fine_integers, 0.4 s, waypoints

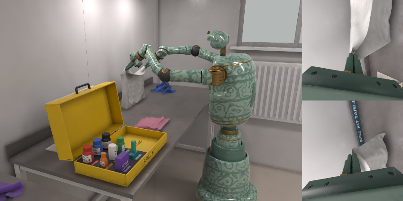R 750 -127 285, 76 0 -66, -66 2 -76, 3. L 750 174 324, 75 0 -66, -60 42 -68, 2. Base. Camera -252 1864 667, 41 -86 -30, -90 -43 -1
75003,-12652,28450,-16975,17238,-7730,258,75038,17415,32382,-12797,19904,-5716,207,0,0,0

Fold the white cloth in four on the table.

71084,-13335,24879,-17718,17938,-7010,99,70589,17003,28649,-13383,20791,-5132,70,1,-14,-1
